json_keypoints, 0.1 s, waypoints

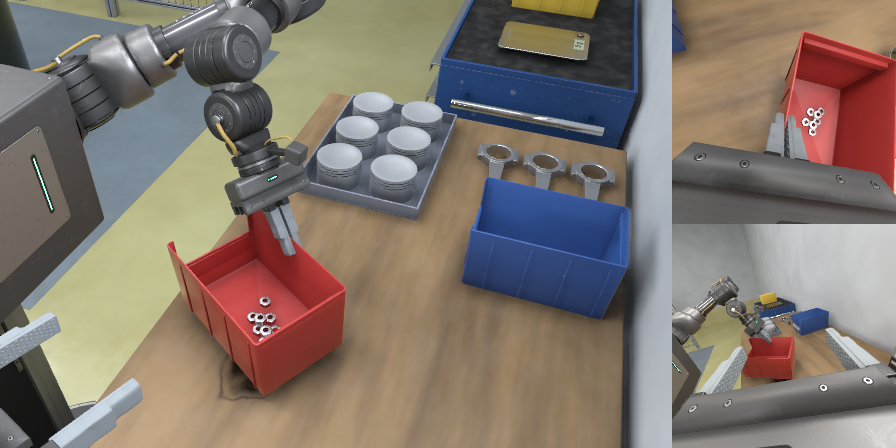R 454 -214 1229, 32 94 -7, 95 -32 6, 110. L 476 172 1035, 48 -27 -83, -51 -86 -1, 3. Camera 759 -448 1671, -25 71 -66, 94 34 2
{"right": {"points": [415.2, -327.4, 1237.8, 392.4, -193.4, 1225.5, 515.4, -234.9, 1233.3]}, "left": {"points": [418.7, 204.6, 1135.0, 470.3, 161.9, 1034.8, 482.0, 181.6, 1035.0]}}

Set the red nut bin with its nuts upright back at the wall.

{"right": {"points": [414.1, -328.0, 1238.1, 391.4, -193.9, 1225.8, 514.4, -235.5, 1233.7]}, "left": {"points": [436.6, 205.3, 1158.2, 489.7, 162.1, 1059.1, 499.8, 179.4, 1059.0]}}
